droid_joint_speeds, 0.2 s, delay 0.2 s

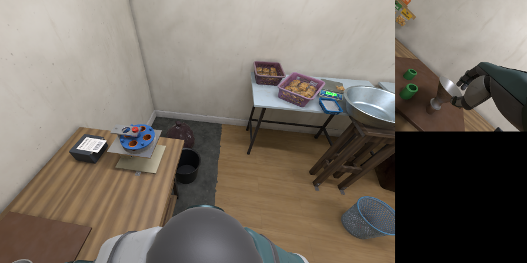R joints -98 27 124 -45 0, -35 601 155, -8 60 -80, -10 79 60, 29, tips 15 24 124, 21 69 126, 4 69 126. Torso joints 536. Base. Camera 19 188 729, 68 12 -72, 18 -98 0

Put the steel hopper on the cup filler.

[0.00, 0.13, -0.09, -0.04, 0.00, 0.73, -0.001, 0.017, -0.006, 0.000, -0.016, -0.005, 0.000, -0.010, -0.005, 0.000, 0.000, 0.000, 0.00]
